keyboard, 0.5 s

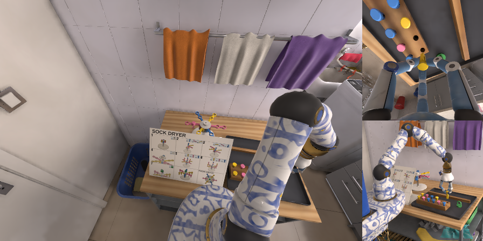R 529 664 274, 0 100 1, 94 0 35, 19, tips 0 -17 146, 15 9 146, -15 8 146. Base. Camera 797, 0 74 67, 100 0 0

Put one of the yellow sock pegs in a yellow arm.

> a9 r5 w11 x15
